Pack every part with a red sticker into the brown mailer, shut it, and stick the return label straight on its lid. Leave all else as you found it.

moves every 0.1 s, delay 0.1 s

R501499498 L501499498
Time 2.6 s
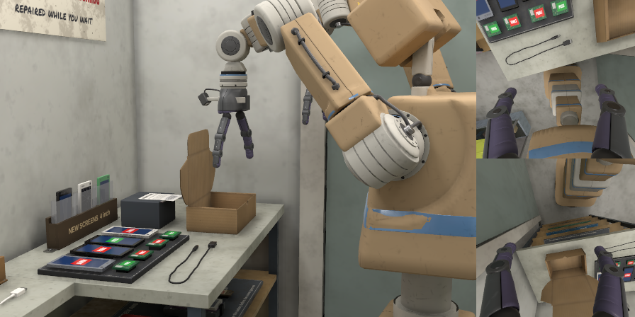C508 R547528623499600499452499412126t500426646i500574647e604464622 L495544561500600500548500588126t500575646i500426647e519476509

R501497498 L501497498
R501492498e495497503 L501493498e502494500
R501486499e495491504 L501487499e502486499
R501482499e496484502 L501481498e502480500
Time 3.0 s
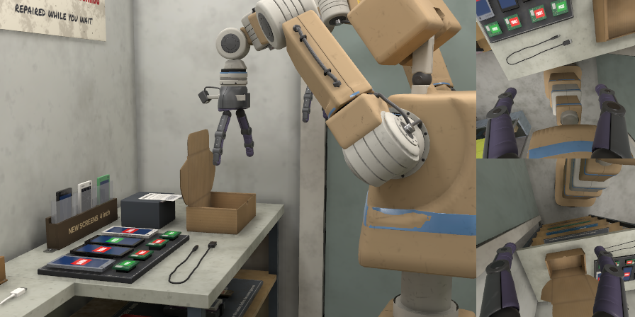C508 R547526623499600499452499412126t500426646i500574647e604463623 L495543561500600500548500588126t500575646i500426647e519475509

R501477498e497479498 L501476498e504478500
R501473498e496477493 L500473498e506477501
R500472498e497477493 L500473499e506477501
R500475498e497478496 L501476499e503479501
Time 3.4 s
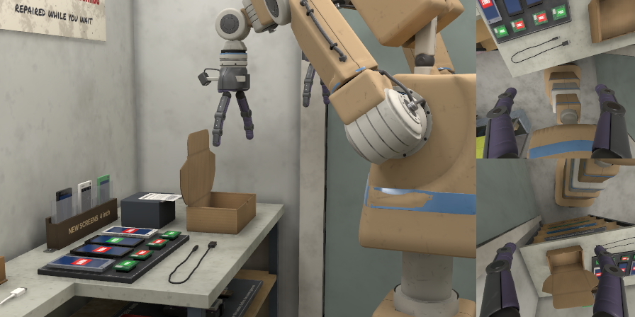C508 R548515623499600499452499412126t500426646i500574647e603454622 L495532561500600500548500588126t500575646i500426647e522465508

R500477499e497479499 L501477498e501479501
R501477499e498479500 L501477498e501479500
R501478499e498480500 L501479498e501479500
R501478498e498479499 L501478499e501479500
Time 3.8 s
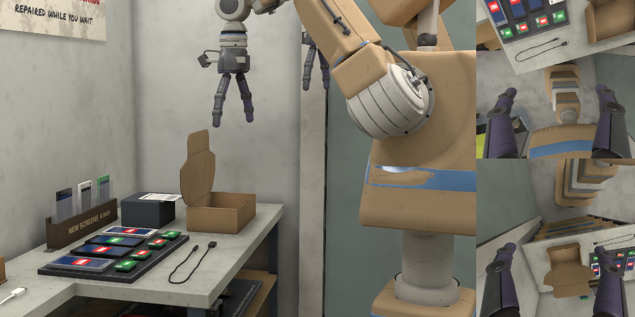C508 R548506623499600499452499412126t500426646i500574647e603445621 L495523561500600500548500588126t500575646i500426647e523455508

R500478498e497479499 L500478499e501479501
R500478498e497480500 L500478498e500479501
R501477499e498479499 L501477498e500479500
R501477499e498479499 L501477498e501479501
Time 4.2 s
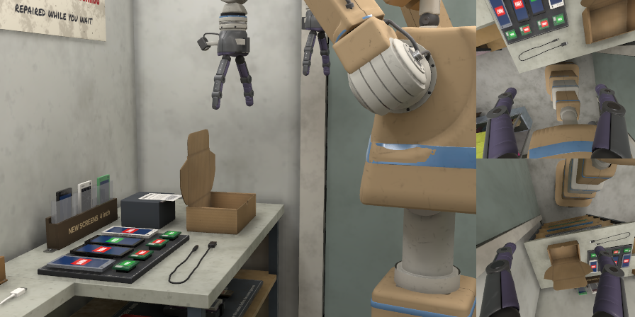C508 R547496623499600499452499412126t500426646i500574647e603436621 L495513561500600500548500588126t500575646i500426647e524445508

R501477498e498479499 L501477498e501479501
R501478498e497480500 L501478499e500479501
R501479498e497480500 L501479499e500479501
R500480498e498480502 L500480498e499479500
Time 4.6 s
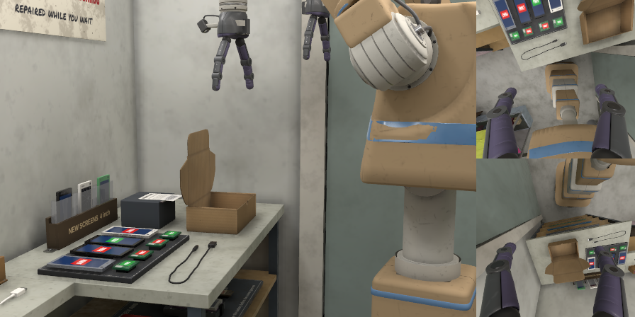C508 R547487623499600499452499412126t500426646i500574647e603426620 L495504561500600500548500588126t500575646i500426647e525436507

R500485499e498482506 L500484498e497481499
R501491499e498490505 L501491498e498488499
hold
R501498498
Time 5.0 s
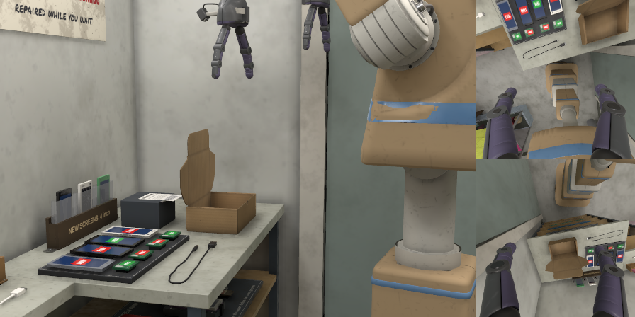C508 R547482623499600499452499412126t500426646i500574647e603419622 L495499561500600500548500588126t500575646i500426647e524427507

hold
hold
hold
B500500498
B501501492
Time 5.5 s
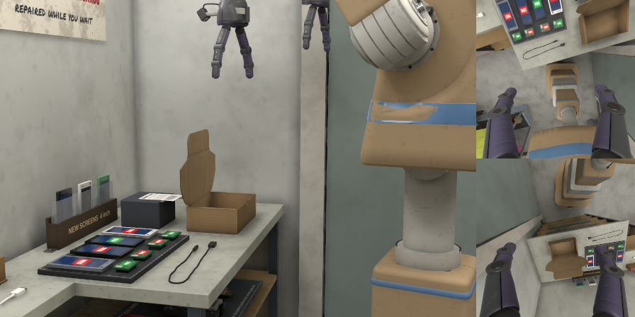C508 R547482623499600499452499412126t500426646i500574647e603419622 L495499561500600500548500588126t500575646i500426647e524427507

B502502481
B502503469
B503504458
B504505449
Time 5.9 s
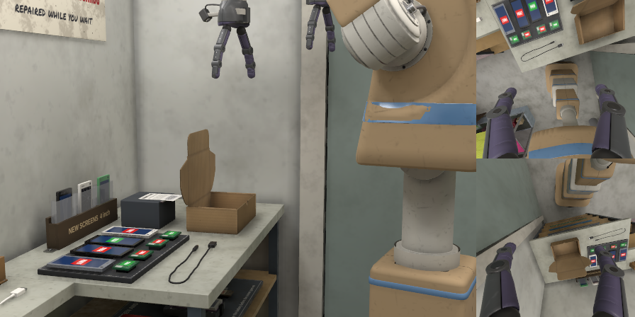C508 R551482625499600499448499415126t500426646i500574647e607419621 L496499566500600500552500585126t500575646i500426647e522427510

B505505440
B505506433
B506506427
B507507424
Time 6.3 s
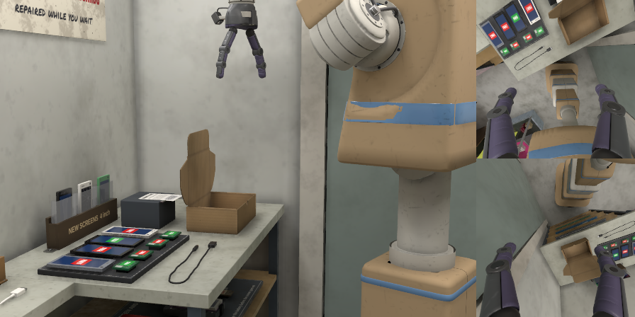C508 R565482630499600499434499425126t500426646i500574647e620419616 L500499581500600499566500575126t500575646i500426647e517427521

B507507421
B506507421
B506507422
B506507424
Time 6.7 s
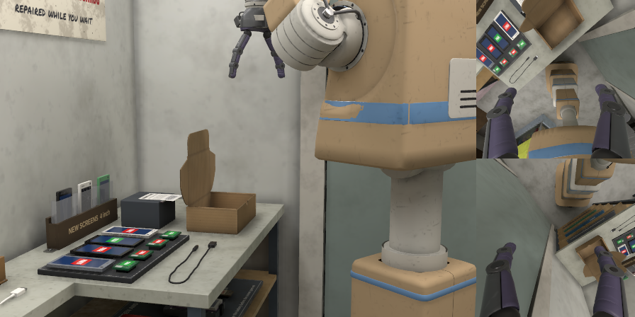C508 R585482632499600500418499442126t500426646i500574647e635419607 L511499600500600499582500558126t500575646i500426647e513427538

B506506431
B505506437
B505505444
B504504454
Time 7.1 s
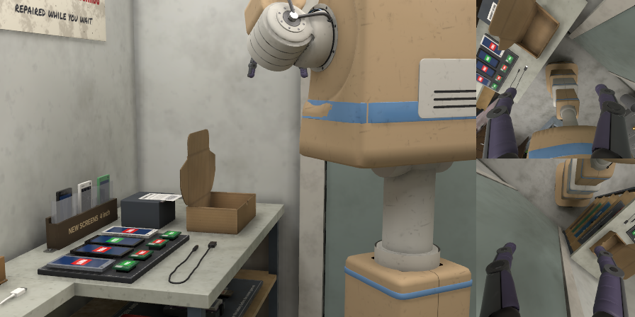C508 R603482630499600500408499461126t500426646i500574647e646419595 L524499615500600499592500539126t500575646i500426647e513427554

B503503463
B502503473
B501501486
hold
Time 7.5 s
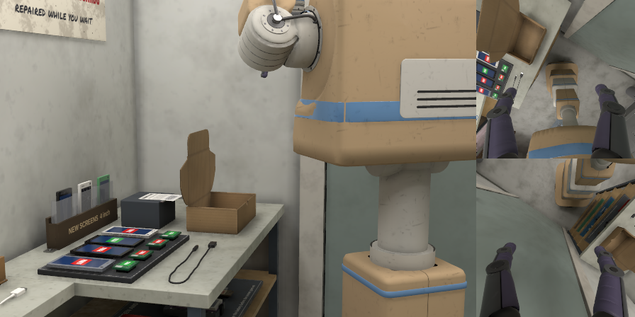C508 R612482628499600500404499471126t500426646i500574647e652419587 L532499621500600499596500529126t500575646i500426647e514427562

hold
hold
L493501497500496500500
L487503495500491499500
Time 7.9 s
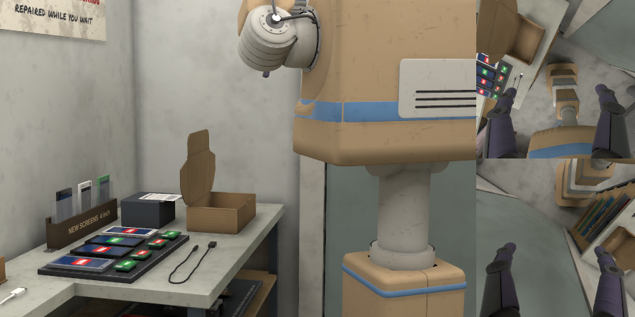C508 R614482627499600500404499473126t500426646i500574647e652419587 L533499622500600499596500527126t500575646i500426647e514427562

L481505494500487499500
L477507493500484498500
L474508492500482498500
L473508491500481499500
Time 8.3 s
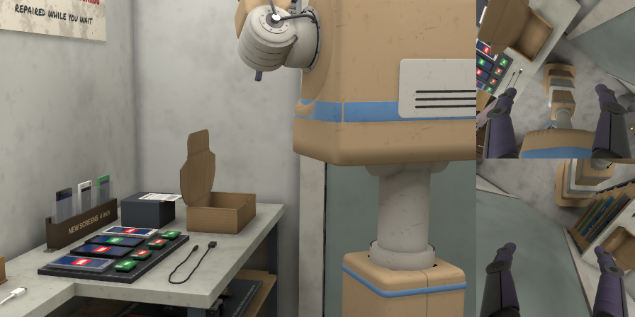C508 R613482627499600500404499473126t500426646i500574647e652419587 L527501621501600499591499541126t500575646i500426647e506427562

L473508491500481499500
L473509491500481498500
L474509492500481498500
L473508492500481499500
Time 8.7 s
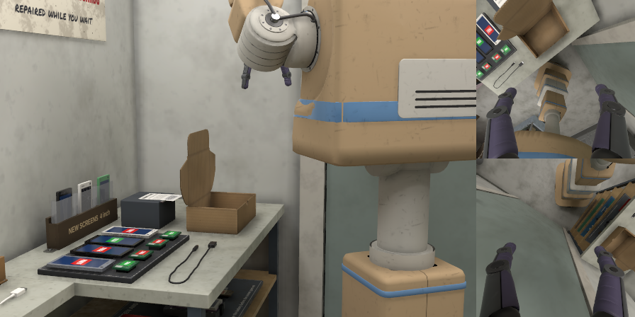C508 R613482627499600500404499473126t500426646i500574647e652419587 L514505617505600500574496567126t500575646i500426647e493428561

L474508492500481499500
L474508492500481499500e473511498
L474508492500481499500e473513498
L474508492500481499500e476511495
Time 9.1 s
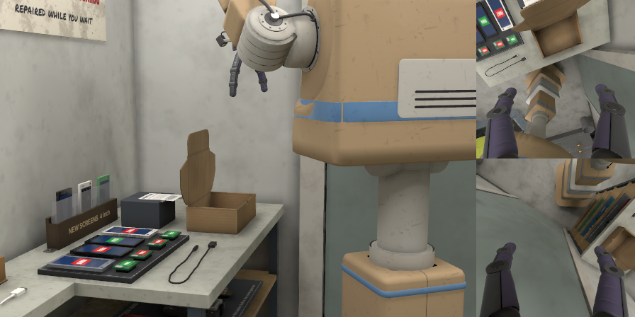C508 R613482627499600500404499473126t500426646i500574647e652419587 L504509615506600502554495584126t500575646i500426647e481432558

L474508492500481498500e479509493
L474508492500481498500
L474508492500481499500
L475508492500482499500
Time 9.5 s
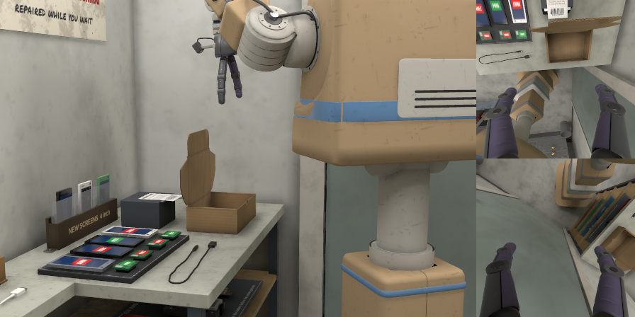C508 R613482627499600500404499473126t500426646i500574647e652419587 L491514612509600504525494597126t500575646i500426647e470436554

L474508492500481499500
L475508492500481499500
L475508492500481499500
L474508492500481498500
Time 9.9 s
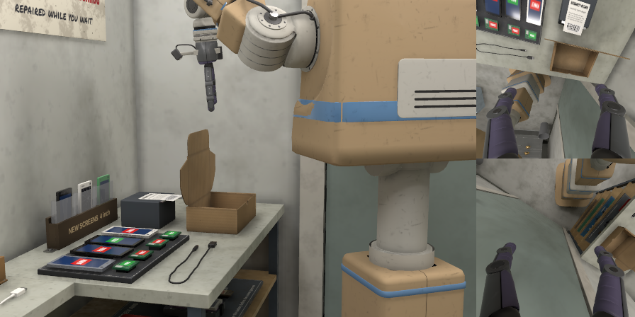C508 R613482627499600500404499473126t500426646i500574647e652419587 L480518609509599507497494600126t500575646i500426647e462440550

L475508492500481498500
L475508492500481499500
L475508493500480499500
L475508493500481499500
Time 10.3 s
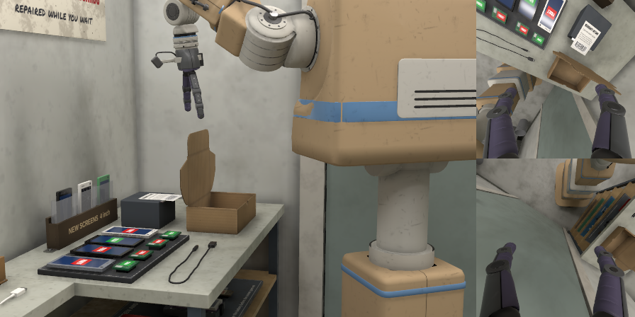C508 R613482627499600500404499473126t500426646i500574647e652419587 L469522606510599509469494595126t500575646i500426647e455445545

L475508493500481499500
L475508492500481499500
L476508492500481499500
L476508492500481499500
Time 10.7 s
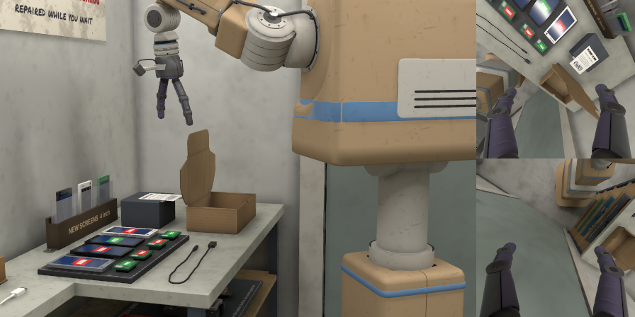C508 R613482627499600500404499473126t500426646i500574647e652419587 L457526603509599512443495582126t500575646i500426647e450450540

L476507493500481499500e494507493
L476507493500481499500e495506494
L476507493500482499500e495507495
L475508492500481499500
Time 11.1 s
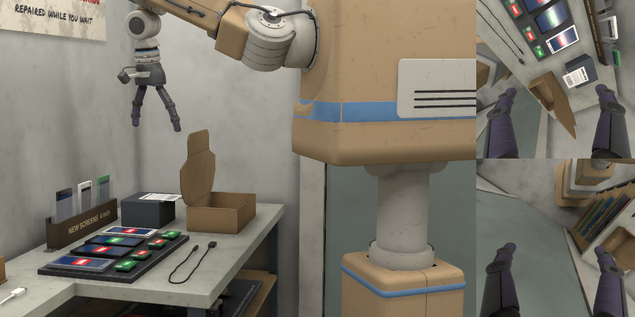C508 R613482627499600500404499473126t500426646i500574647e652419587 L446530600508599514422497562126t500575646i500426647e447453537

L475510492500481499500
L477513493500482499500
L481523494500485499500
L485532495500488500500e491526500
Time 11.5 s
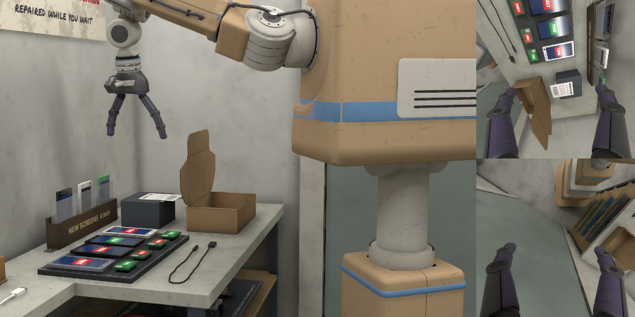C508 R613482627499600500404499473126t500426646i500574647e652419587 L436534598506599516409499541126t500575646i500426647e444458534

L491537497501492500500e491530501
L497538498e494526503
L501538499e496525505
L502538499e497524505
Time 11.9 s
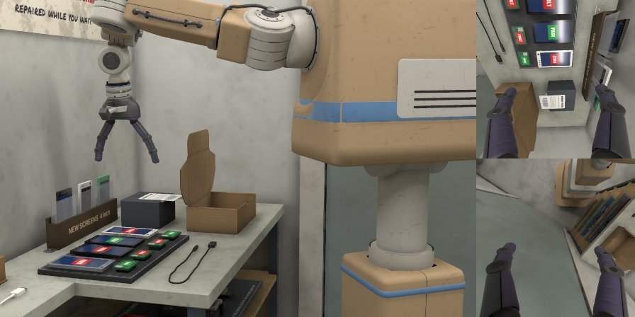C508 R613482627499600500404499473126t500426646i500574647e652419587 L430549596505599516404501526126t500575646i500426647e441469534

L501539498e498523505
L501539499
L502538499
L502536499
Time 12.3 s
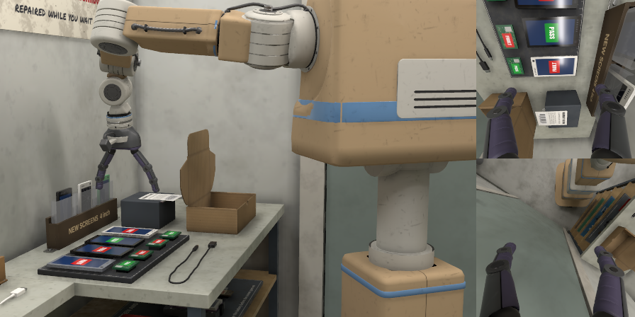C508 R613482627499600500404499473126t500426646i500574647e652419587 L430566596505599516404500527126t500575646i500426647e440478536

L502530499
L501523499
L501511499
hold
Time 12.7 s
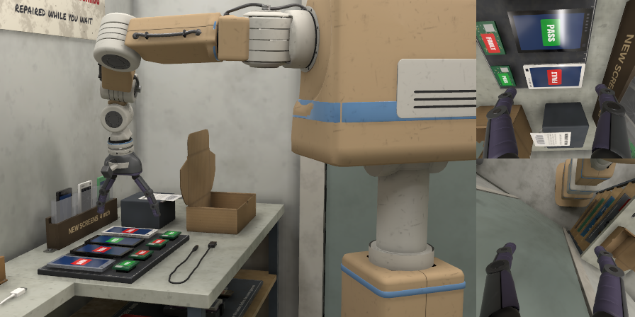C508 R613482627499600500404499473126t500426646i500574647e652419587 L430582596505599516404500527126t500575646i500426647e440485539

L502498499
L502498499
hold
hold
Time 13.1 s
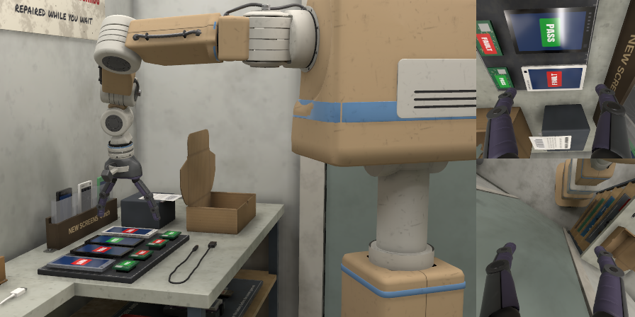C508 R613482627499600500404499473126t500426646i500574647e652419587 L430584596505598517404500527126t500575646i500426647e440485539

L502497499
L503496499
hold
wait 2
L501506500
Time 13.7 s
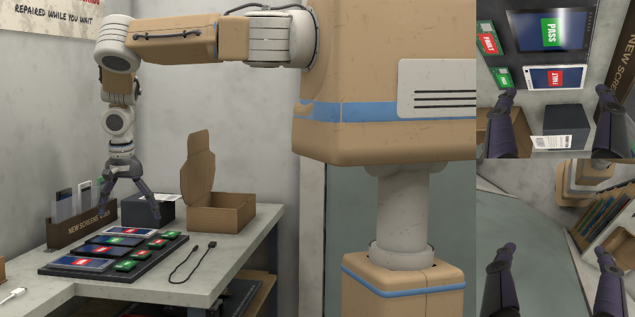C508 R613482627499600500404499473126t500426646i500574647e652419587 L430583596505598517404500527126t500575646i500426647e440485539

L502514500
L503517499500501500500
L502515499
L502513500
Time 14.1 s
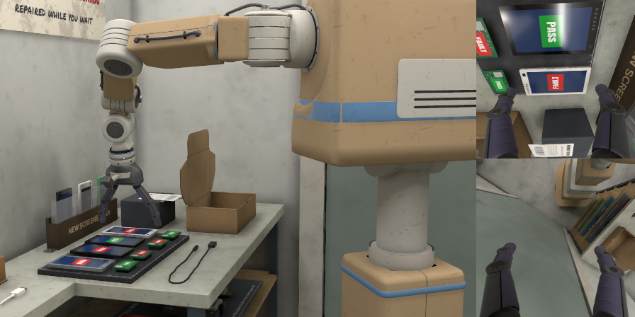C508 R613482627499600500404499473126t500426646i500574647e652419587 L431589596505598517404500527126t500575646i500426647e441488540

L501511499500500501500
L501506498
L501501499
hold
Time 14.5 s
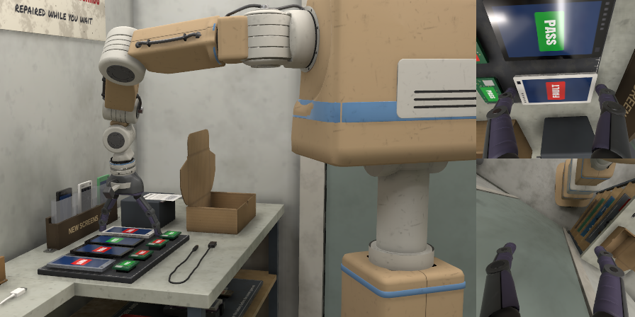C508 R613482627499600500404499473126t500426646i500574647e652419587 L431594596505599516404500528126t500575646i500426647e442491542

hold
Lt500495500i500505500
hold
Lt500495500i500505500
Lt500499500i500501500
Lt500495502i500509503
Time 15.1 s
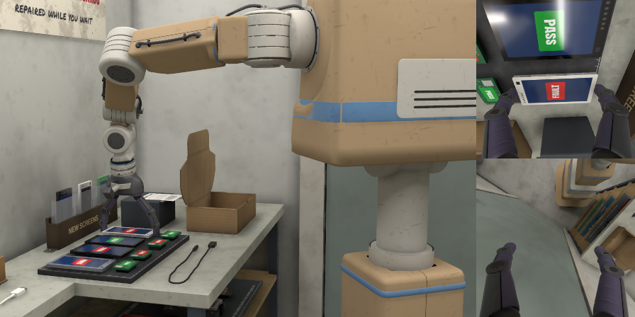C508 R613482627499600500404499473126t500426646i500574647e652419587 L431594596505599516404500528124t500570646i500430646e442491542

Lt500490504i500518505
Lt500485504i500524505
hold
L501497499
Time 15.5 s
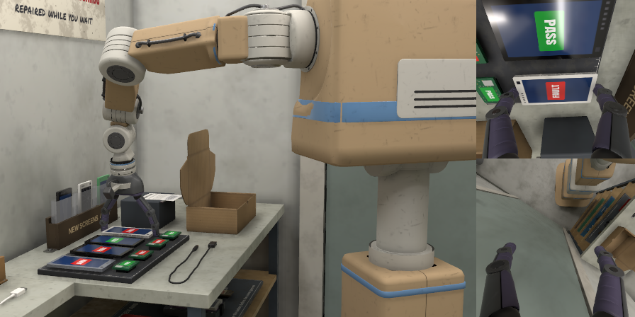C508 R613482627499600500404499473126t500426646i500574647e652419587 L431594596505599517404500527121t500569647i500432647e442491542

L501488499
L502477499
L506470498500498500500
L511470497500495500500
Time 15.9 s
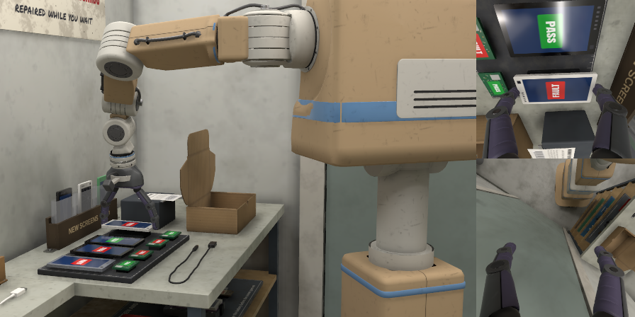C508 R613482627499600500404499473126t500426646i500574647e652419587 L431588596504598517404500527121t500569647i500432647e441488540

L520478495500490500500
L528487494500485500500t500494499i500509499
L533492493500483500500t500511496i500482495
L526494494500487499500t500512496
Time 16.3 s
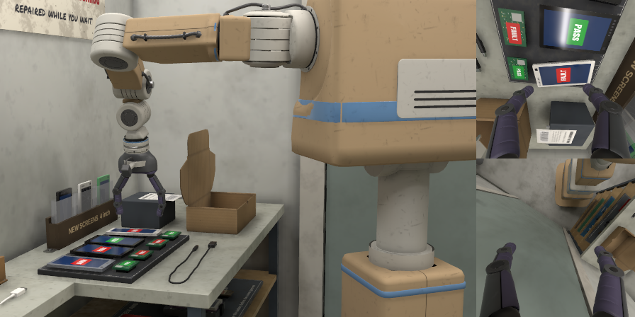C508 R613482627499600500404499473126t500426646i500574647e652419587 L440580594501598518401499510083t500554649i500455651e439485535

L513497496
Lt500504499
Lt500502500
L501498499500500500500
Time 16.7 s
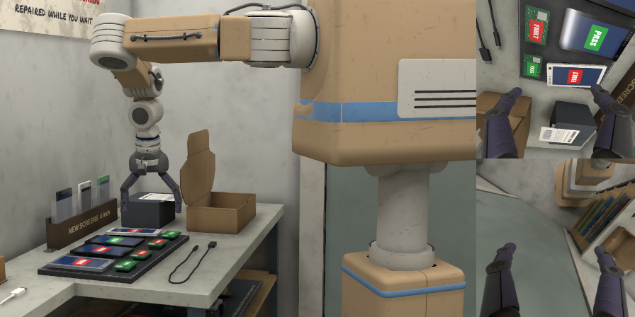C508 R613482627499600500404499473126t500426646i500574647e652419587 L445580593500598518400500502115t500567646i500435647e439485533

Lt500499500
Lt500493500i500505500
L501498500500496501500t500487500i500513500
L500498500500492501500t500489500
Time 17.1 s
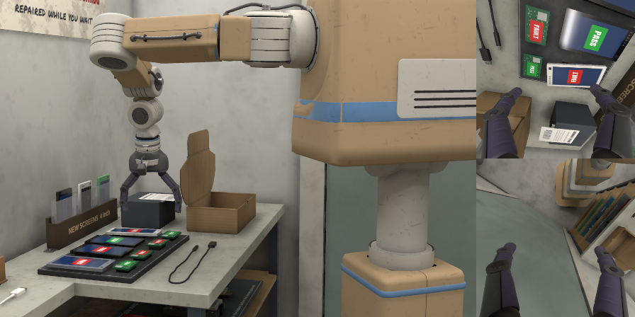C508 R613482627499600500404499473126t500426646i500574647e652419587 L444579593500598518400500501110t500563646i500437646e439485533

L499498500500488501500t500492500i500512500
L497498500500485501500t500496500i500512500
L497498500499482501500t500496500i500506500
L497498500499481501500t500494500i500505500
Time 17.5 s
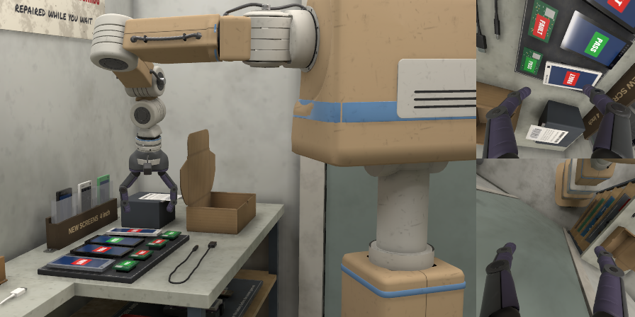C508 R613482627499600500404499473126t500426646i500574647e652419587 L443579594496598517402499482084t500553646i500453646e439485534

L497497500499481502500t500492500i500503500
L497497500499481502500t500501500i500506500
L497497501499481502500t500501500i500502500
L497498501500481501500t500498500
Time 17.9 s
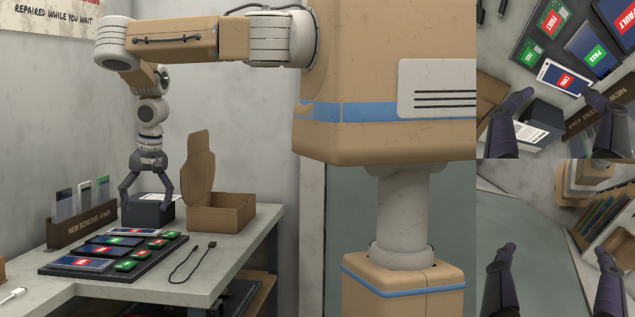C508 R613482627499600500404499473126t500426646i500574647e652419587 L441579594489599513411496455074t500548646i500457646e440485537

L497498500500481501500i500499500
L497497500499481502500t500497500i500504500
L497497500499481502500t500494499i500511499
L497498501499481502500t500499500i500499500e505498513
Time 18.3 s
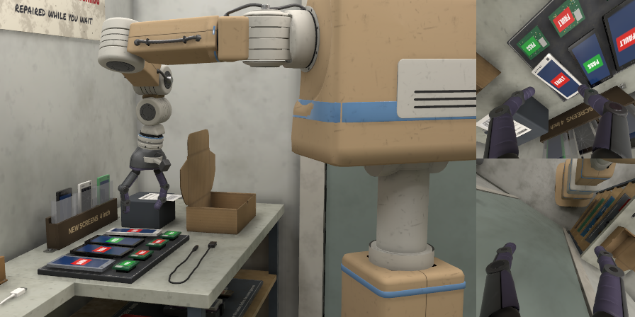C508 R613482627499600500404499473126t500426646i500574647e652419587 L439579594484598508427494432070t500545646i500459646e441486541

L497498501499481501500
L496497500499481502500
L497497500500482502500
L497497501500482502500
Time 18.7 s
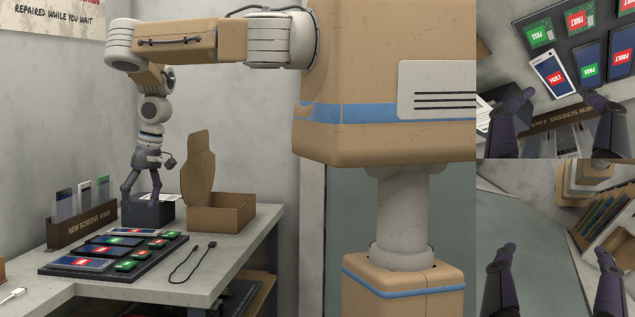C508 R613482627499600500404499473126t500426646i500574647e651419586 L437578595481598502450492414070t500544646i500458646e443486546

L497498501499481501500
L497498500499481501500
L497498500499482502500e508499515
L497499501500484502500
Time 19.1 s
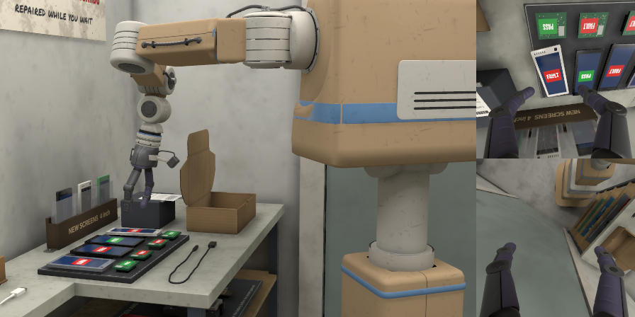C508 R613482627499600500404499473126t500426646i500574647e651419587 L435578595479598495476490404071t500544646i500457646e445486551

L498505501500488501500e508500513
L500512499500493500500
L501509499
hold
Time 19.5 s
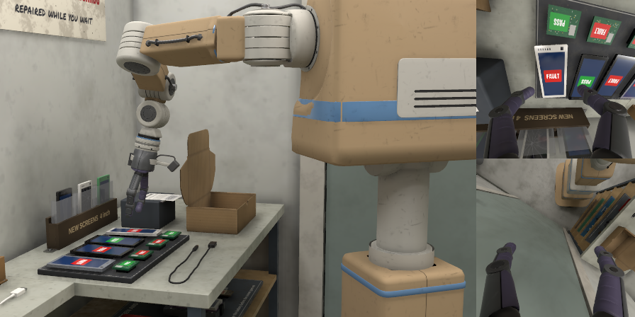C508 R613482627499600500404499473126t500426646i500574647e652419587 L434582595480598492491490401071t500544646i500457646e448487555

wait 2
L501498499
hold
L501498498
L501498498
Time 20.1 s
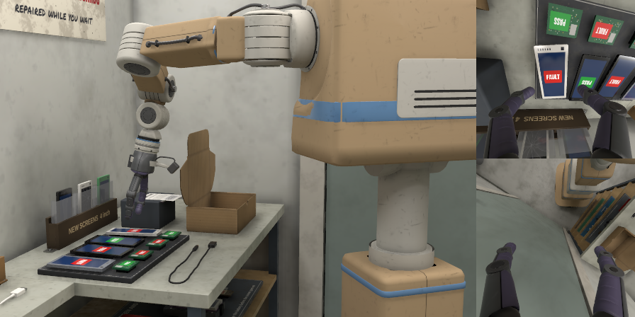C508 R613482627499600500404499473126t500426646i500574647e652419587 L434582595479598492491490401071t500544646i500457646e448487555

hold
hold
L503508499501500500500
L504517499502500500500
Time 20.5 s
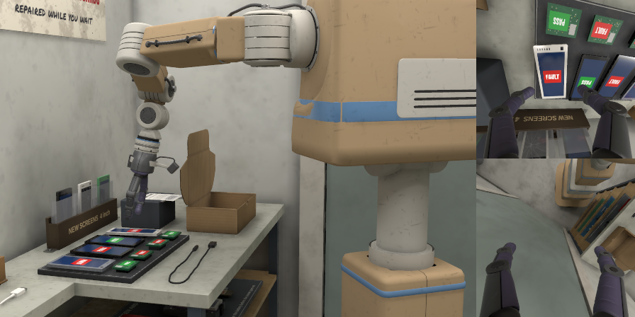C508 R613482627499600500404499473126t500426646i500574647e652419587 L434582595479598492490490401071t500544646i500457646e448487555

L504519499
L502516499502501500500
L500513498
L499511498
